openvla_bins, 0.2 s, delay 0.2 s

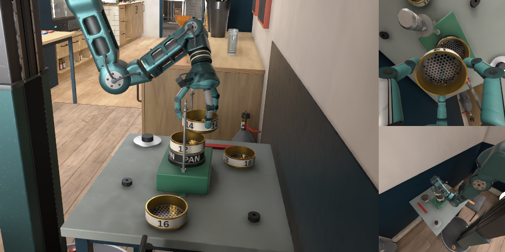R 33 -27 1072, -3 93 36, -33 -35 88, 99, tips 0 -59 153, 49 28 153, -50 29 153. Base. Camera 561, 4 -93 -36

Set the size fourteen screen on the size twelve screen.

125 136 132 128 127 128 145 128 128 128 128 128 128 128 128 128 128 128 128
